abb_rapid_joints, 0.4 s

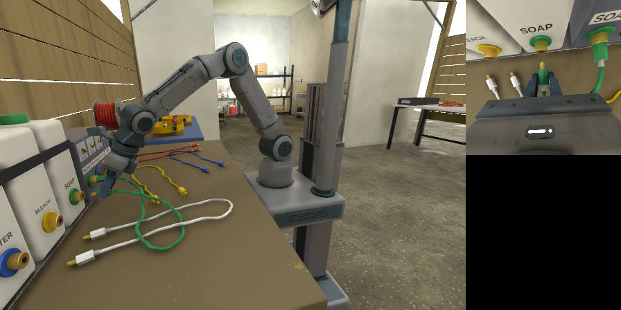R joints -15 26 10 96 -24 29 41, 654 211 79, 51 8 -86, 1 -100 -9, 21. Torso joints 410. Base. Camera 410 800 350, -19 -93 -32, -98 21 -3
MoveAbsJ [-14.6,26.4,9.9,96.1,-23.7,29.2,41.0], vmax, fine, tool0;
g_MoveTo 20.7;
Set_torso [409.8];
Set_base [0.0,0.0,0.0];

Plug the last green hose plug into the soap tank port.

MoveAbsJ [-13.1,29.6,10.9,90.8,-22.4,31.4,38.4], vmax, fine, tool0;
g_MoveTo 1.1;
Set_base [0.1,0.0,0.0];
